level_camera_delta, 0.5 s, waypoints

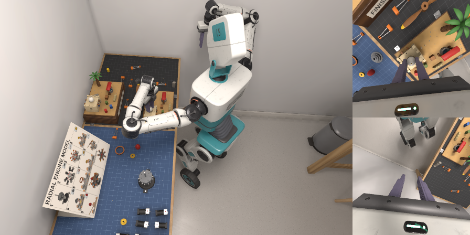R 228 1006 1183, -1 100 0, -97 -1 -23, 43. L -116 1212 813, 0 100 0, 54 0 84, 29. Base. Camera 1314, 4 85 53, 100 -4 0

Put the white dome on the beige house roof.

R500500500 L500520500500500500492
